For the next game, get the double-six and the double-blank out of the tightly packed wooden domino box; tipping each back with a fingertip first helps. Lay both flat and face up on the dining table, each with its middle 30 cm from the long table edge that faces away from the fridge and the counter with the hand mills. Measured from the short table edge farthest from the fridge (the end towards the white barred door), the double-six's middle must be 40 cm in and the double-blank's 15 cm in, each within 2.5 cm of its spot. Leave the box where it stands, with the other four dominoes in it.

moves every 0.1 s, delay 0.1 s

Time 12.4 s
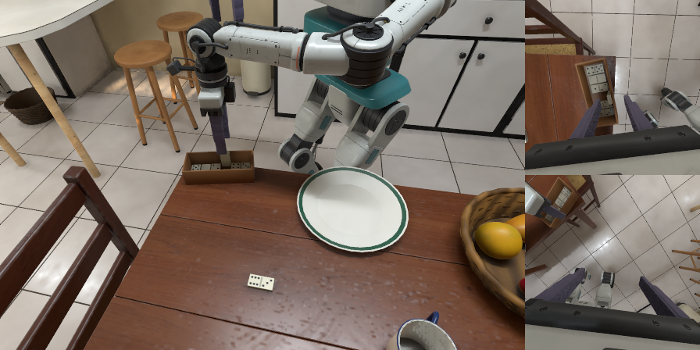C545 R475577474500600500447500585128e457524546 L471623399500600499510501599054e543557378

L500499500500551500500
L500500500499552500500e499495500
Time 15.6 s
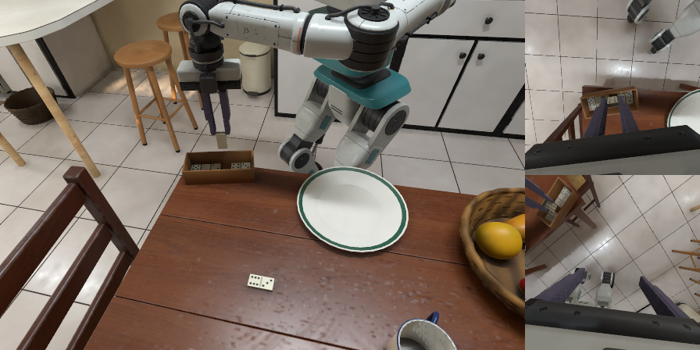C545 R474577474500600500447500585128e457524546 L471612399500600500600500498024e543550377

L518503471504486503500e531503476
L522503463506483504500e536505474
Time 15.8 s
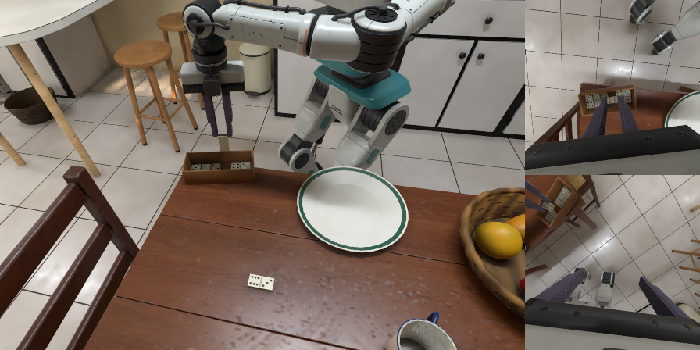C545 R474577474500600500447500585128e457524546 L475613393497600503600502508024e549551372

L521503464506483504500e537505477
L520502465506483504500
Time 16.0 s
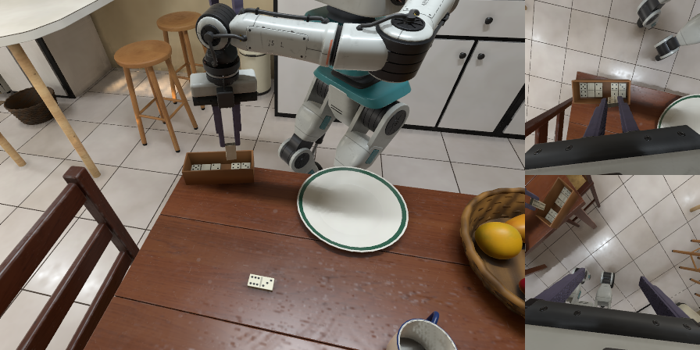C545 R475577474500600500447500585128e457524546 L478613387494600506598504518024e553551369

L520501465505483503500
L521502465505483503500
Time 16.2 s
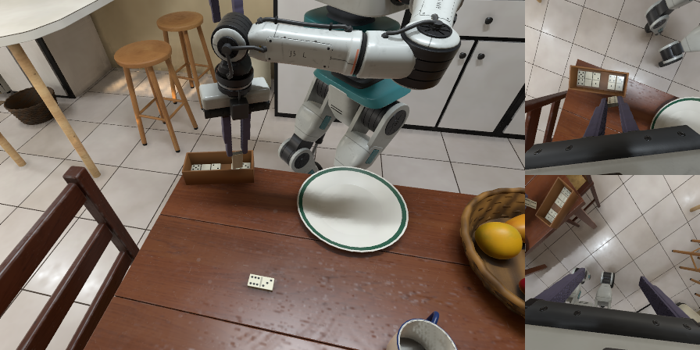C545 R474577474500600500447500585128e457524546 L483613379490599509595506531024e562552365

L520503465505483504500
L520504465505483504500
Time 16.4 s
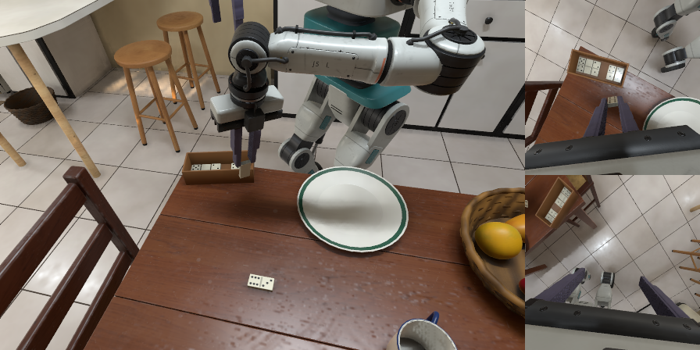C545 R474577474500600500447500585128e457524546 L487614371486598511590507543024e569553362

L520504465505484504500
L520504464505484504500
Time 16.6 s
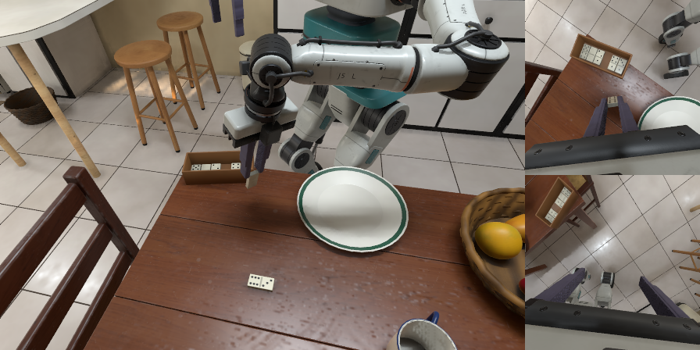C545 R475577474500600500447500585128e457524546 L492615363482597513583508555024e577555359

L520503464505483504500e531499496
L520502464506483503500e527496497
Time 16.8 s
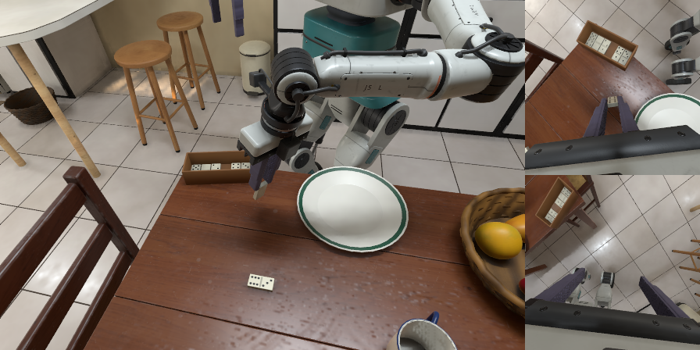C545 R474577474500600500447500585128e457524546 L496616355477596515575508565024e584555358

L520502464506483503500
L520502464505483504500
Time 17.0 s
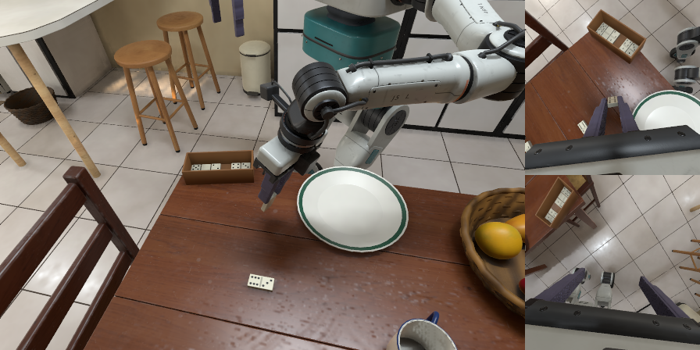C545 R475577474500600500447500585128e457524546 L501616347472595516566507575024e590554358

L520502464505484504500
L520503464505484504500
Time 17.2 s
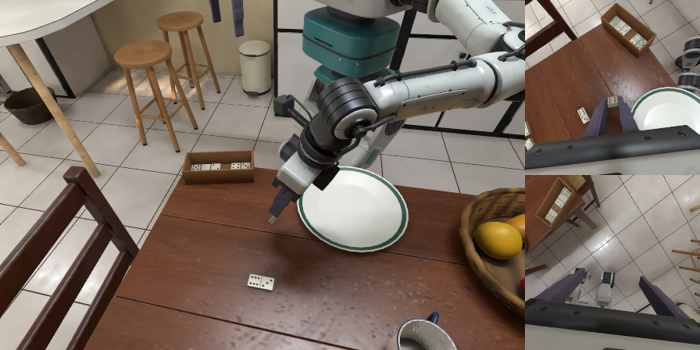C545 R474577474500600500447500585128e457524546 L505616339467593515555506583024e595555357

L520503463505483504500
L521502463505483504500
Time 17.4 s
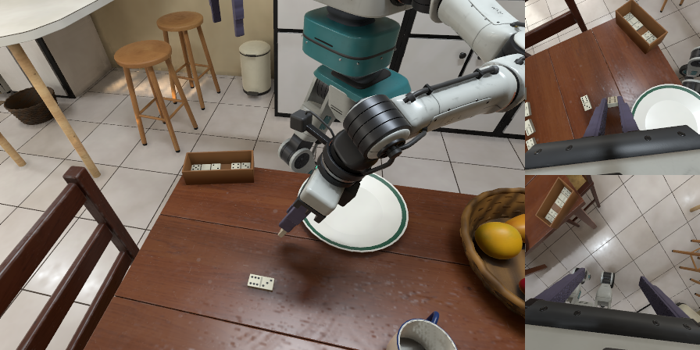C545 R474577474500600500447500585128e457524546 L509617332463592515545503589024e600555358

L520504464504484504500
L520515465502490502500
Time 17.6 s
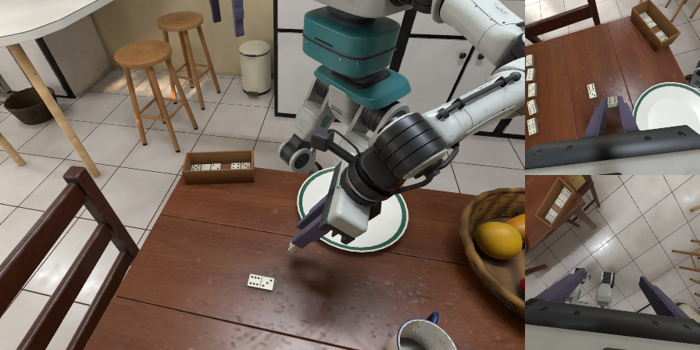C545 R475577474500600500447500585128e457524546 L514618323458590513533501595024e603555358

L519525468
L511526481
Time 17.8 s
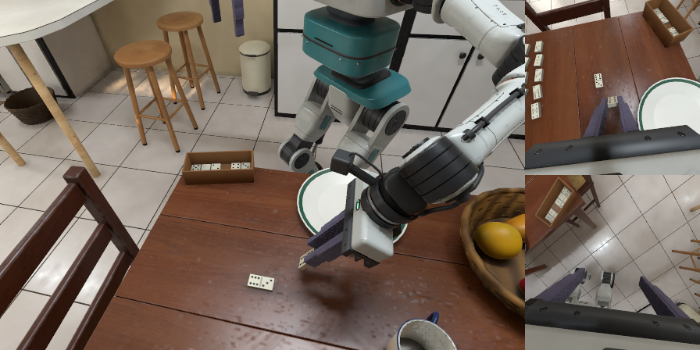C545 R475577474500600500447500585128e457524546 L519622316456589512527500596024e604556358

L504521493499500499500
L505514498498500495500
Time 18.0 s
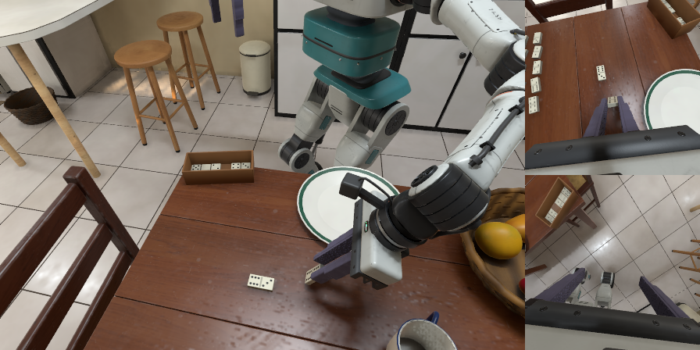C545 R474577474500600500447500585128e457524546 L521627312456589512527500596024e602558358

L509510498497500490500
L511510497496500488500
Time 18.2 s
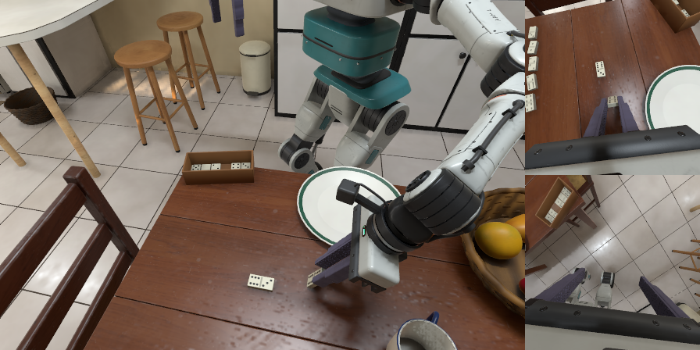C545 R475577474500600500447500585128e457524546 L522629312460591511527500596025e601559358

L510512498496500487500e487497498
L509514498497500487500e484497499
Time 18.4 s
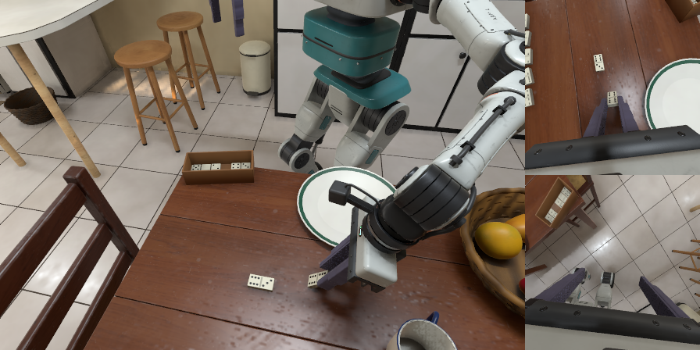C545 R475577474500600500447500585128e457524546 L525632311471595508527500596025e598558358

L506514498497500487500
L505514499496500488500
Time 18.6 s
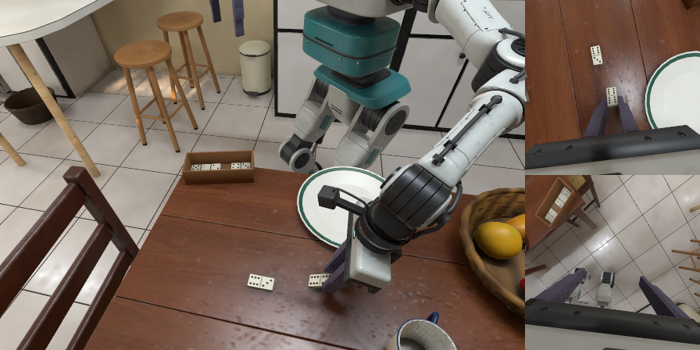C545 R475577474500600500447500585128e457524546 L526634311478597506527500596025e596558358

L504513499496500489500
L502511500497500491500
